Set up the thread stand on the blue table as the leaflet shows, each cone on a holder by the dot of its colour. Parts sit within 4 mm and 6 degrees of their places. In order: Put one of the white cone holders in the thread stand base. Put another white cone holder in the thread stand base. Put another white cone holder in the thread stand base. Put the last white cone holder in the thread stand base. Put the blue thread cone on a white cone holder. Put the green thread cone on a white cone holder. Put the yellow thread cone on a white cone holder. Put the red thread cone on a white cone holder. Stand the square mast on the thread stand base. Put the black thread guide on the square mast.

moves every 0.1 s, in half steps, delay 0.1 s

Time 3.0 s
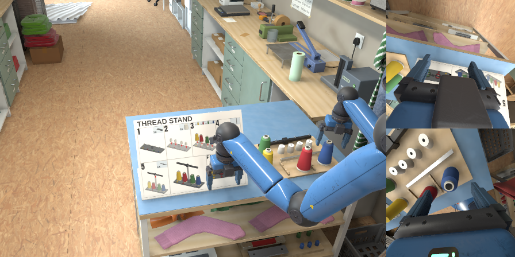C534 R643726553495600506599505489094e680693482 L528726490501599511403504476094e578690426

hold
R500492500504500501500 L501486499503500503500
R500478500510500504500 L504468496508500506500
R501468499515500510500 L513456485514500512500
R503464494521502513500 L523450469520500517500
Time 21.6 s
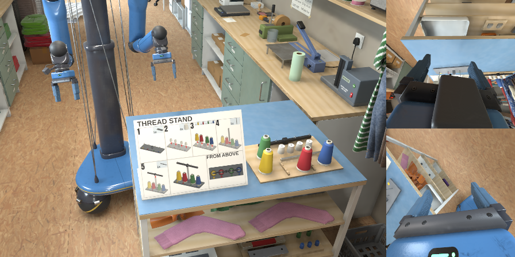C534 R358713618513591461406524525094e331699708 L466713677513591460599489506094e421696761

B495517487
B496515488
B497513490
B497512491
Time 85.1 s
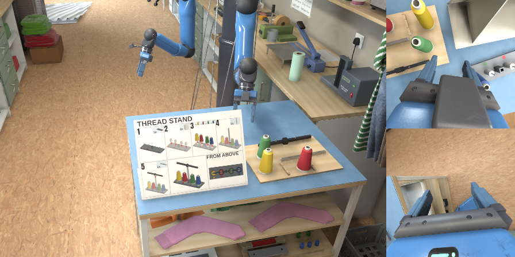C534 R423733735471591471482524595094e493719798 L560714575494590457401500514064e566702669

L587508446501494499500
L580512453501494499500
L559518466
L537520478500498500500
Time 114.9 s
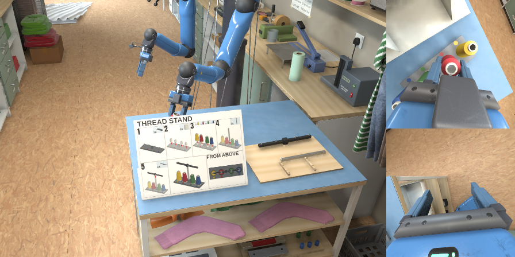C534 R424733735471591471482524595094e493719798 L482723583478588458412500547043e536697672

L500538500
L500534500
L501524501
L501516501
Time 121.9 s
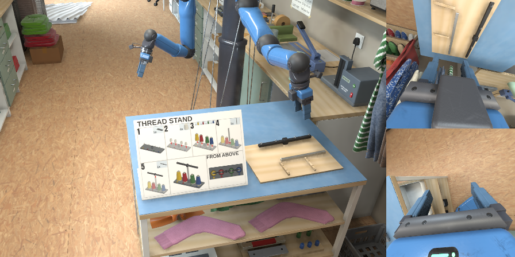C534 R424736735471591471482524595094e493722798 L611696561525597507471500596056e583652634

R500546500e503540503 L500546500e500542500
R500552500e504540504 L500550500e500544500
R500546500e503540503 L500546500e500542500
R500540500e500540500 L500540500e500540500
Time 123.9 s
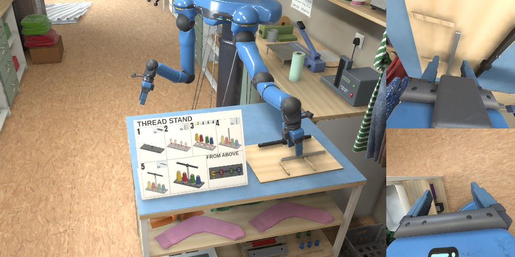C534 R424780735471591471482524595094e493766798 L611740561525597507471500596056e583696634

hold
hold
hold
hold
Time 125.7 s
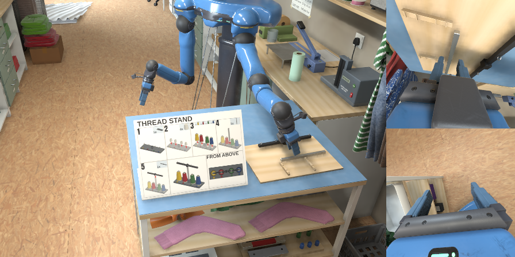C534 R424780735471591471482524595094e493766798 L610743562540591512471500596034e578697634

L500540500
L500522500
L500508500
hold
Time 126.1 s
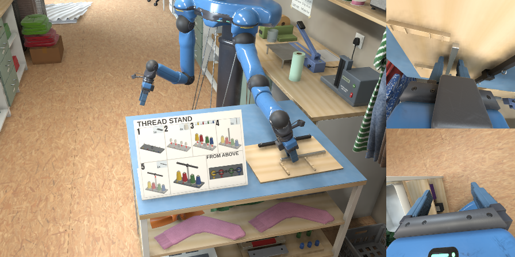C534 R424780735471591471482524595094e493766798 L610750562541590513471500596034e578697634

hold
R500500500
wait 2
L501502501500500500466
hold
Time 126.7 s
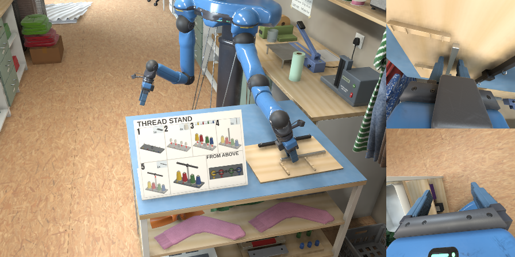C534 R424780735471591471482524595094e493766798 L610750562541591512471500596034e578697634

hold
hold
hold
hold
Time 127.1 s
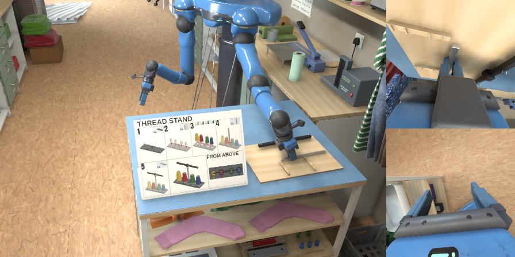C534 R424780735471591471482524595094e493766798 L610750562541591512471500596011e578698634

L500492500
L500474500
L500452500
L499438501
L499446501
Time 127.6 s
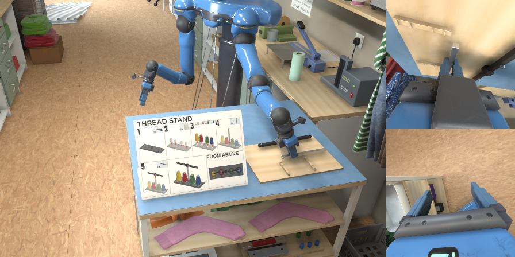C534 R424780735471591471482524595094e493766798 L610743562540591512471500596011e578696634

L499472501
L500492500
hold
hold
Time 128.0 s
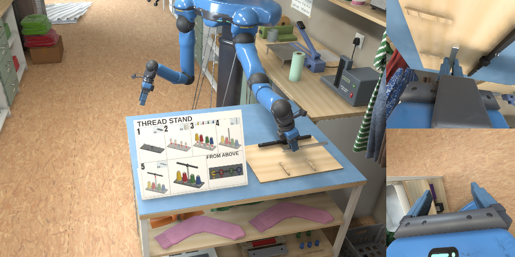C534 R424780735471591471482524595094e493766798 L610738562541591512471500596011e578695633

hold
hold
hold
R500498500 L501496501
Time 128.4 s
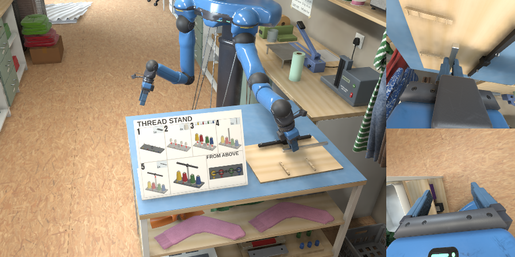C534 R424780735471591471482524595094e493766798 L610738562541591512471500596011e578695633

R500490500e500492500 L501490501e500492500
R500480500e500480500 L500480500e500482500
R500472500e501472501 L500470500e500470500
R500464500e500464500 L499462501e500464500
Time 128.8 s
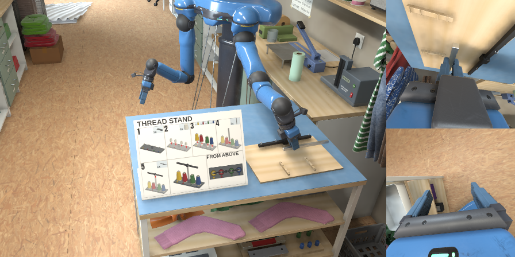C534 R424776735471591471482524595094e492762798 L610734562541591512471500596011e578691633

R499456501e499460499 L499454501e500460500
R499450501e496460496 L500448500e500456500
R500452500e497460497 L500450500e500456500
R500456500e500460500 L501456501e500458500
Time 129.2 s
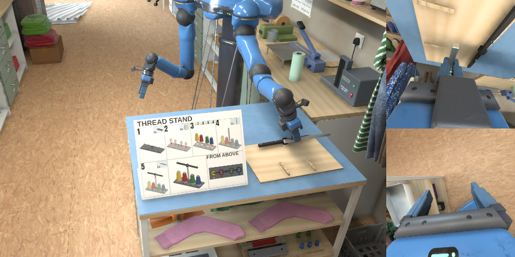C534 R423766735471591471482524595094e492753797 L610723562541591512471500596011e578681633

R501460501e501460501 L501460501e500460500
R501460501e500460500 L500460500e500460500
R500462500e500460500 L500462500e500460500
R500460500e500460500 L500460500e500460500
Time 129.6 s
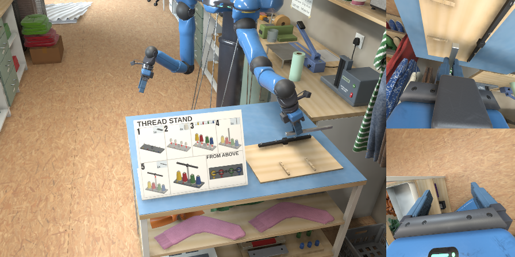C534 R424757735471591471482524595094e492744797 L610714562541591512471500596011e578672633

R500462500e501460501 L499460501e500462500
R500460500e500460500 L499458501e500460500
R499458501e499460499 L500456500e500458500
R499460501e500460500 L500458500e500460500
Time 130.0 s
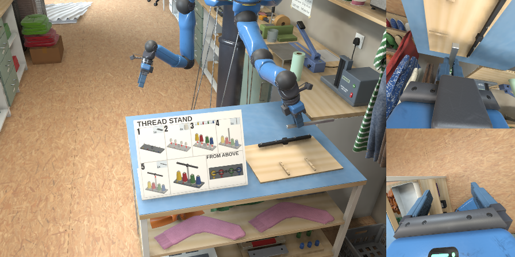C534 R423746735471591471482524595094e492736797 L610704562541591512471500596011e578663633

R500460500e500460500 L501458501e500460500
R501462501e501460501 L501462501e500462500
R500460500e501460501 L500460500e500460500
R500460500e500460500 L499460501e500460500
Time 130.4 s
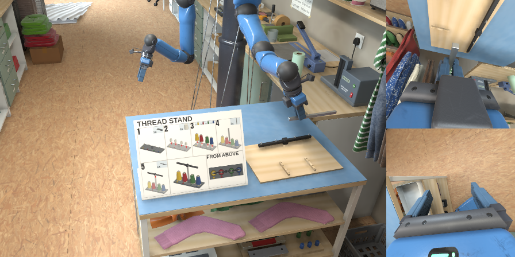C534 R424739735471591471482524595094e492727797 L610696562541591513471500596011e578654633

R500458500e500460500 L500456500e500460500
R500462500e501460501 L500460500e500460500
R500460500e500460500 L500458500e500460500
R501460501e500460500 L500458500e500460500
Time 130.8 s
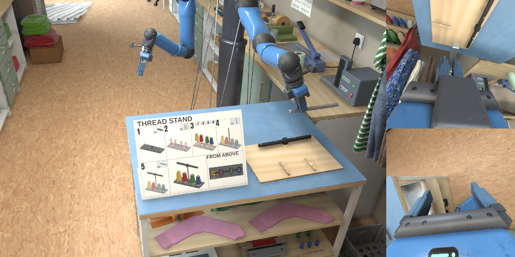C534 R424730735471591471482524595094e492718797 L610687562541591512471500596011e578645633

R499460501e500460500 L500460500e500462500
R499462501e501460501 L500462503e500462500
R500468500e504458504 L500468503e499464501
R501478501e506466506 L500478500e500472500
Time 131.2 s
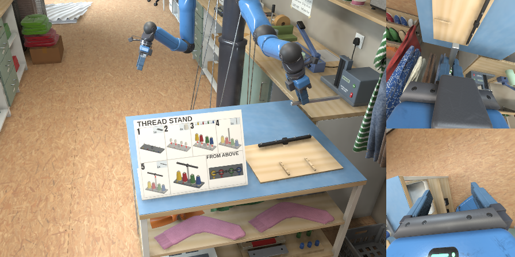C534 R424722735471591471482524595094e492708798 L610679562541591513471500596011e578637633

R500488500e503484503 L500488500e500484500
R500496500
hold
hold
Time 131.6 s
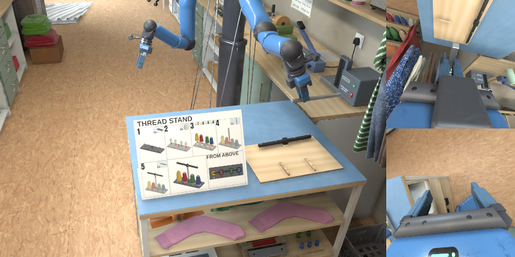C534 R424721735471591471482524595094e493706798 L610678562540591513471500596011e578635634

hold
hold
L501474501
L500448500
L499424493494500500500
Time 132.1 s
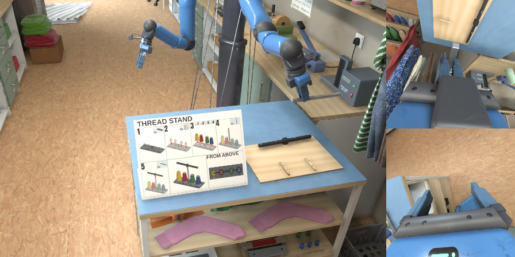C534 R424720735471591471482524595094e493706798 L610674562541591512471500596011e578632633

L497406486490500498500
L496400476483500500500
L491400467476502501500
L484402463470504501500
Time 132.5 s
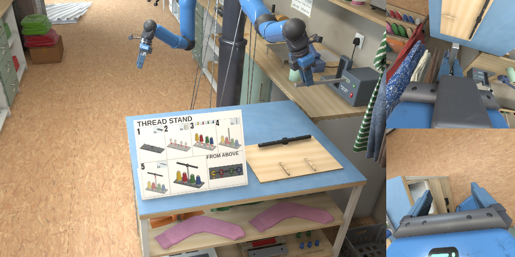C534 R424720735471591471482524595094e493706798 L610654557540591503471510595011e578623632

L477402461467504504500
L469406463467504507500
L461412463466506508500
L454420464466506511500
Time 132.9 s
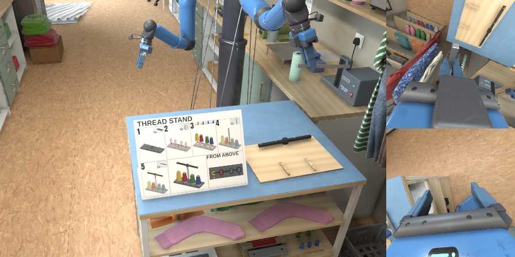C534 R424720735471591471482524595094e493706798 L604633549536591479473532591011e576618631

L447426468467508512500
L444434471467510512500
L438440474467510515500
L434448478470512518500
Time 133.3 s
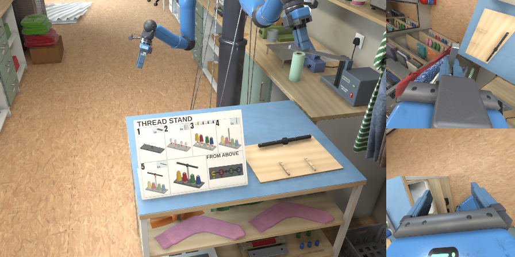C534 R424720735471591471482524595094e493706798 L591617542525585454475551582011e573618631

L430454479471512517500
L425460483471514519500
L422466489473516521500
L417476494477516522500
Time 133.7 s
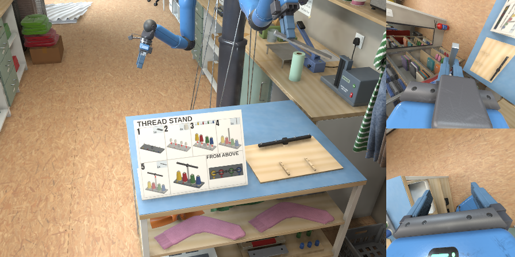C534 R424720735471591471482524595094e493706798 L575608538507575435474565572011e569623631

L412480499478516524500
L412488504480518525500
L409496510483518525500
L409506515485520528500
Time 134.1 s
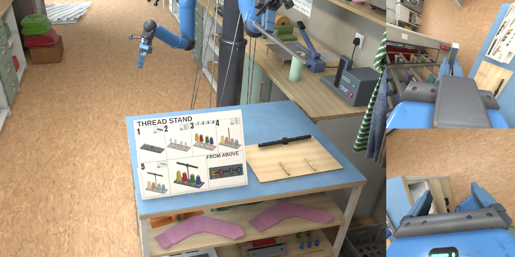C534 R424720735471591471482524595094e493706798 L555604538485563424470570564011e565631632

L408514523488520528500
L408522528491520528500
L409530532495522530500
L412542541500522528500
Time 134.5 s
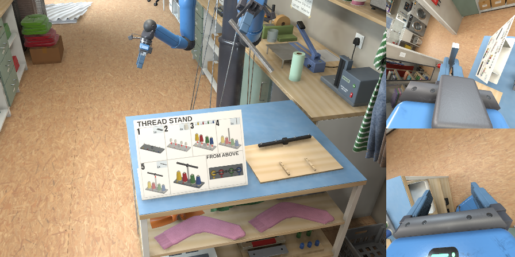C534 R424720735471591471482524595094e493706798 L535608544461551424464568564011e561645636

L416550545502522528500
L421556548505520528500
L427562551509520527500
L435566554511518526500
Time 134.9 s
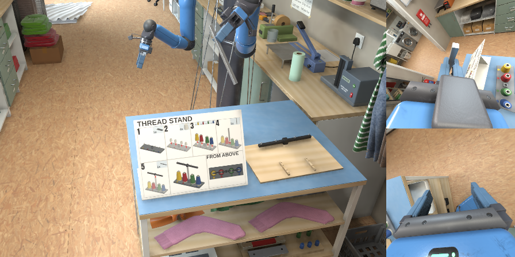C534 R424720735471591471482524595094e493706798 L516620554439542433461558572011e558660643

L443570556514516523500
L448576556517516520500
L454578553518514519500
L461582552520512517500
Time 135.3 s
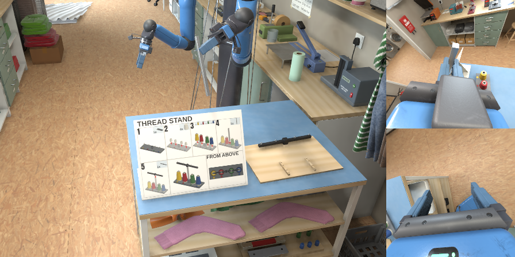C534 R424720735471591471482524595094e493706798 L504636567425538446462542582011e557674653

L465586553521510516500
L472588552522510515500
L478590549524508510500
L484592546524506507500
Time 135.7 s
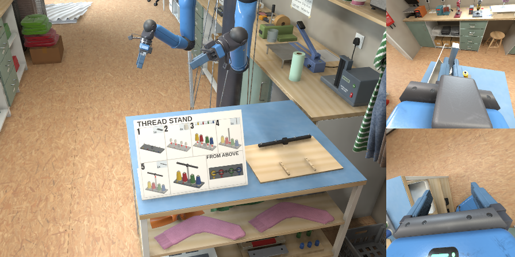C534 R424720735471591471482524595094e493706798 L497656578417537458464523591011e557686665

L489594544524504505500
L495598541523502503500
L498598535521502502500
L500596523516502499500
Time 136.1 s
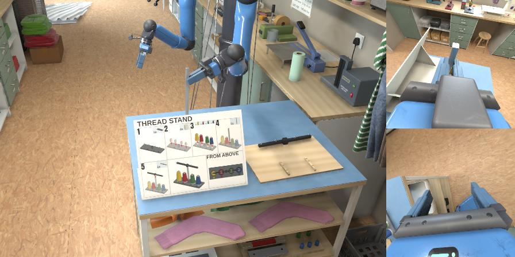C534 R424720735471591471482524595094e493706798 L495677588415541467466505594011e559694676

L501592510507500499500
L503574503
L501550501
L501524501
